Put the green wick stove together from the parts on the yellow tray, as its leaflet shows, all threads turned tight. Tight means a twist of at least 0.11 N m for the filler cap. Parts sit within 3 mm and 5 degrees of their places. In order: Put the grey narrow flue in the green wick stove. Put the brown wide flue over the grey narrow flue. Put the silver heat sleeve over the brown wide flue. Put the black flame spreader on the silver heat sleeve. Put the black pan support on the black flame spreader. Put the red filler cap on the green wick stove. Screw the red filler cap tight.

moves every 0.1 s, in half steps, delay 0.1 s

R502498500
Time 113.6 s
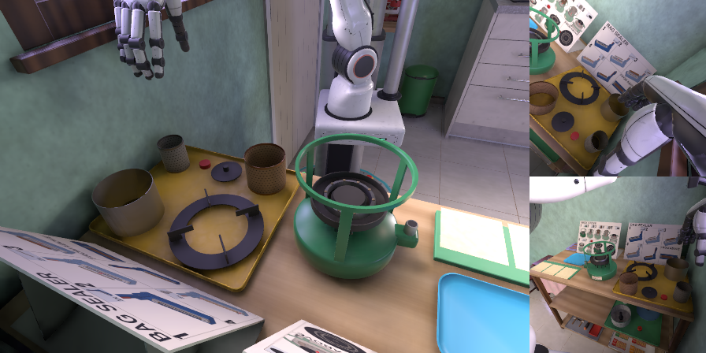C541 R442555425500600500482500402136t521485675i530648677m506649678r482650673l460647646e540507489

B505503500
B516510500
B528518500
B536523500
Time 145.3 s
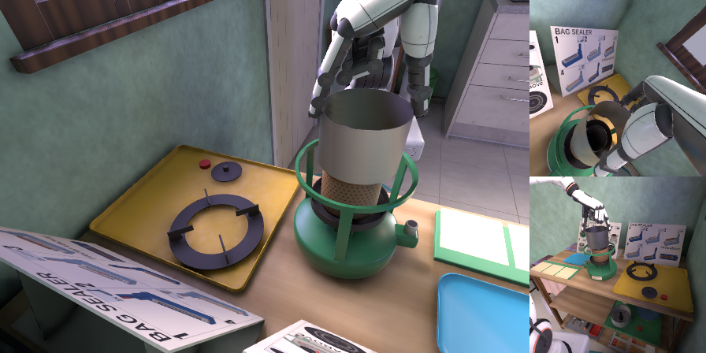C541 R534552349500600500400500506090t521491677i522640679m509564589r485561580l469560572e574506454

R497526504
R495554505
R497578504
R499586504500500500500
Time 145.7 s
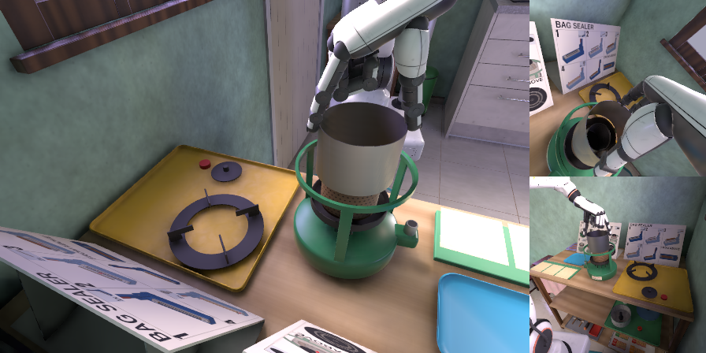C541 R534560350500600501400500506090t522491677i522640679m509564589r485561580l469560572e574505455

R501576504
R500550502
R500530502
R500524502
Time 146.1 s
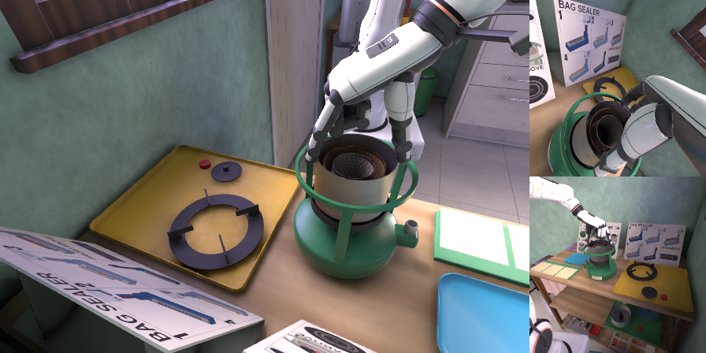C541 R534575350500600501400500506090t522491677i522640679m509564589r485561580l469560572e574505455

R499512504
hold
Rt499519503
hold
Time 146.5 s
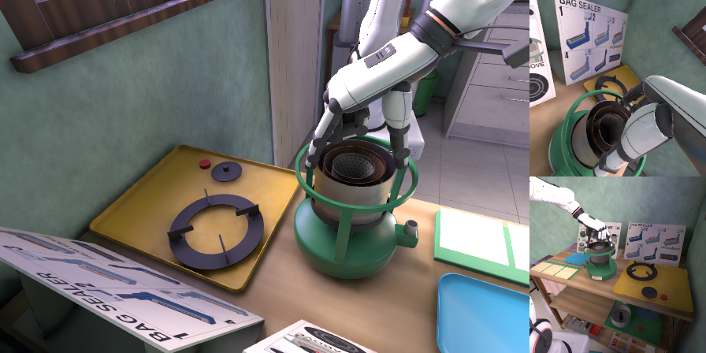C541 R534578350500600501400500506090t522490677i522640679m509564589r485561580l469560572e574505455

R500502502t499513503i500487502
R500500502t500504501i500496501
R500496502t501499500i500501500
R500488502t501499500i500502500
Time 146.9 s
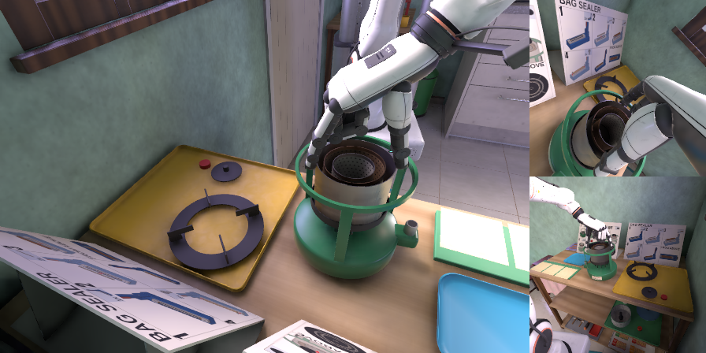C541 R534578350500600501400500506091t521490677i522641678m509564589r485561580l469560572e574505455

R500476502t501498500i500501500
R500464502
R500460502i500502499m500499505r500499502l501498503
R500472502i500503499m500499508r501495505l500498504
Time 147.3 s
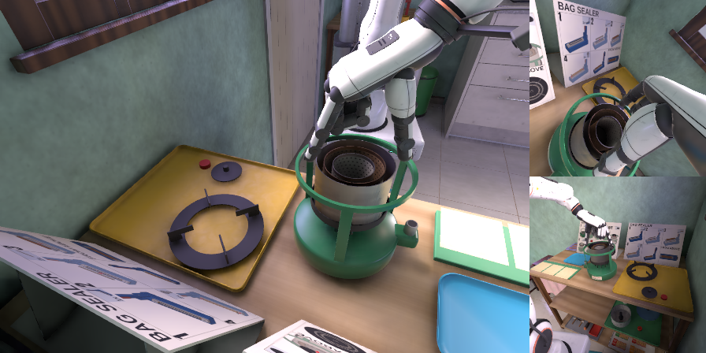C541 R534572350500600501400500506094t522488676i522642678m509564589r485561580l469559573e574505455

Rt499500500i500504499m500499508r500497508l501497508
Rm500500509r500499505l500499505
Rt499499500m500499508r500500504l501500504
R497498504t500503500i500497500m500499507r500500507l501499505
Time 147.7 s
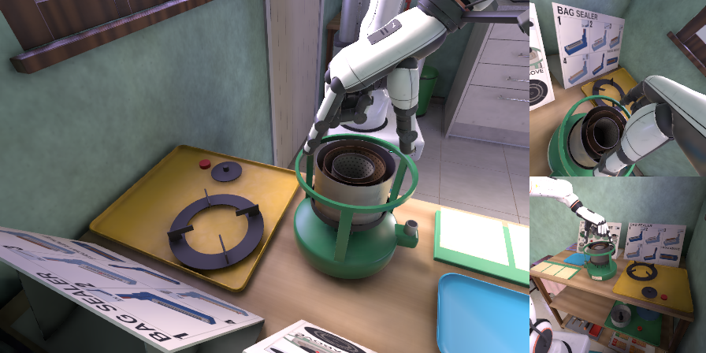C541 R534570350500600501400500506095t522488676i522645677m509562600r486557587l469557580e574505456

R482490517t500509501i500491501
R462482533t500513500i500486500
R437482556t500510500i500488500r500500501
R417490574i500489500
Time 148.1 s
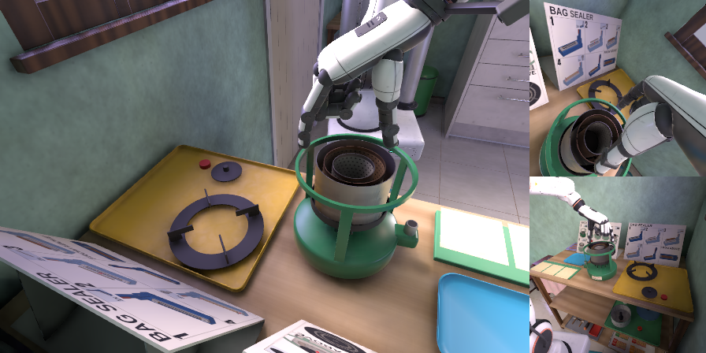C541 R528568354500600501400500506077t522499679i522632678m509561605r486557594l470555584e573504458

R404496586t499503499i499488500
R402504588t499509500i499488500
R402514586t500512500i500489500
R403524584t500511500i500488500
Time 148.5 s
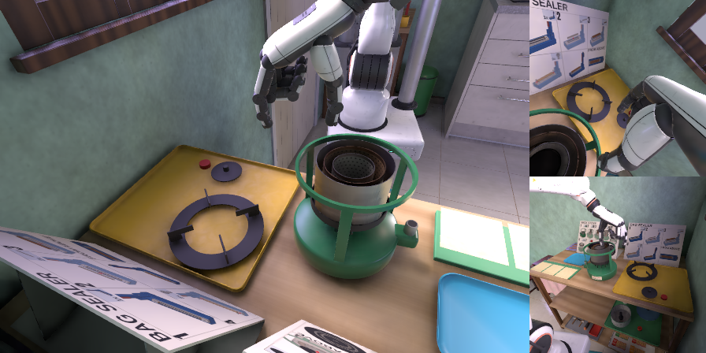C541 R508568372501600500400501505063t521506677i521618678m509562605r486557594l470555585e573502472

R405536584t500510500i500488500
R405546582t500511500i500488500
R412554578t500510500i500487500
R415564576t500510500i500487500
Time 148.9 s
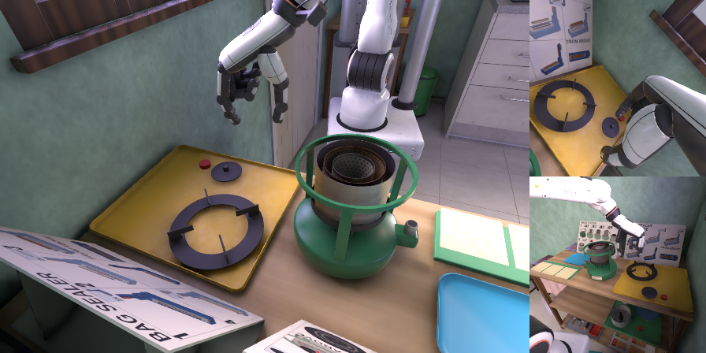C541 R487577389502600500400502505042t521520677i521603678m509561605r486557594l470555585e575502478

R425580566t500510500i500494500
R435596558499502504500t500511500i500495500
R452604543t501512500
R469604530t500501500
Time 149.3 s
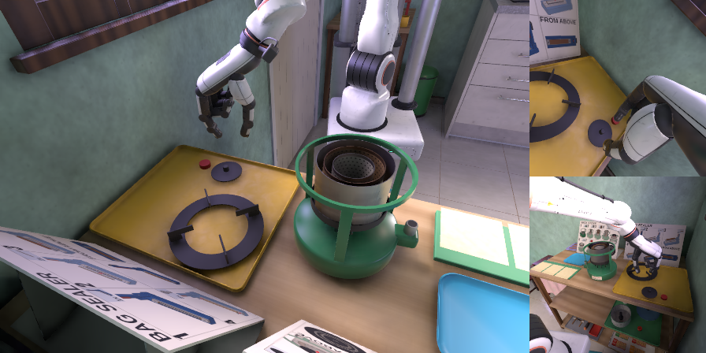C541 R471595403502600500400502506024t521532677i522594678m509561605r486557594l470555585e574502477

R485588515t500504499i500493498m500500499r500500499l501500499
R495560505t500502500i500499500m500501500r500501500l501500500
R500530500t500505500r500500501
R502510500t500504500m500500501r500500501
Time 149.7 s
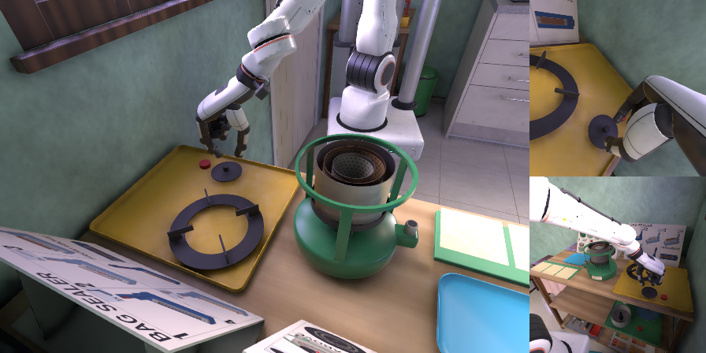C541 R468612406501600500400501506018t521537677i522590678m509562605r486557593l470555584e569502473

R502500500t500505499i500496499m500500499r500500499
Rt500502500i499500500m499500500r500500499
hold
Rm500500501
hold
